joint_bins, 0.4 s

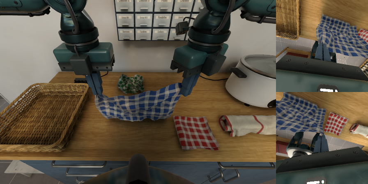R joints 120 41 -93 117 -62 95 -133, 352 -130 1149, 1 0 -100, 50 -87 0, 0. L joints 127 37 -101 115 -59 88 -105, 358 113 1147, 0 0 -100, 0 -100 0, 1. Torso joints 423. Base. Head 0 42. Camera 113 0 1358, 74 0 -67, 0 -100 0

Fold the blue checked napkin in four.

148 126 140 123 155 144 134 0 144 129 144 124 150 147 133 0 128 128 128 128 128 128
